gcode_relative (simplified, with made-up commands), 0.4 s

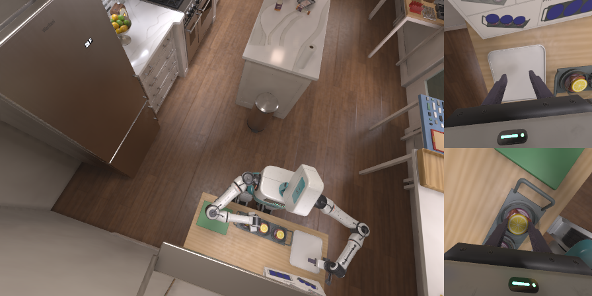R 283 -107 135, 0 0 -100, -94 -34 0, 56. L 410 398 212, -1 0 -100, -1 -100 0, 62. Base. Camera 397 -417 1704, -38 -4 -92, -28 96 8

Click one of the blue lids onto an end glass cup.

T1 G91 G1 X-0.2 Y0.2 Z6.8 A0.0 B0.0 C0.0 S67.5
